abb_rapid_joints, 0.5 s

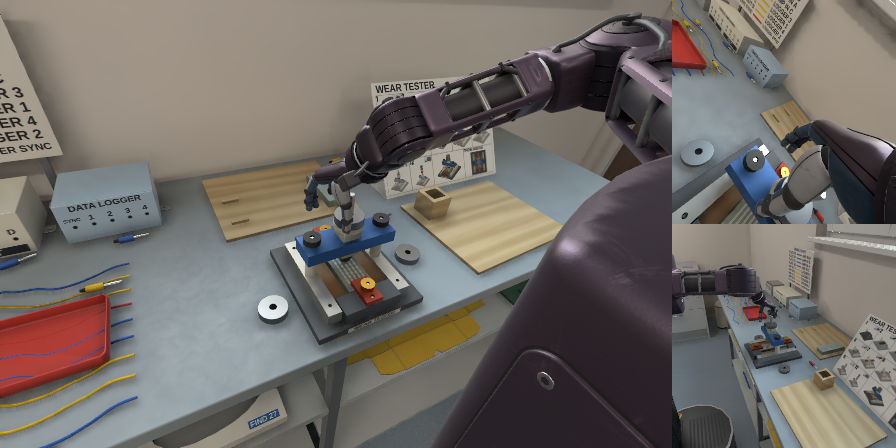R joints 101 40 -114 120 50 -57 78, 488 -65 178, 0 1 -100, 95 31 1, 68, tips 13 -1 105, 20 80 105, 5 80 105, -8 34 55, -18 33 50. Torso joints 713. Base. Camera 82 148 514, 69 -39 -61, -44 -90 7
MoveAbsJ [101.1,40.4,-114.3,120.1,50.1,-57.0,77.8], vmax, fine, tool0;
g_MoveTo 68.2;
Set_thumb [12.7,-1.2,104.7];
Set_index [20.0,79.7,105.4];
Set_middle [5.1,79.7,105.3];
Set_ring [-8.0,33.9,55.4];
Set_little [-17.9,32.5,49.8];
Set_torso [712.8];
Set_base [0.0,0.0,0.0];

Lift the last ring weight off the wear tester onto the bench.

MoveAbsJ [103.5,46.8,-116.9,120.2,51.5,-55.3,75.0], vmax, fine, tool0;
g_MoveTo 68.1;
Set_index [20.0,79.6,105.4];
Set_middle [5.1,79.5,105.3];
Set_ring [-8.0,33.9,55.6];
Set_little [-17.7,32.5,49.9];
Set_torso [712.0];
Set_base [0.0,0.1,0.0];
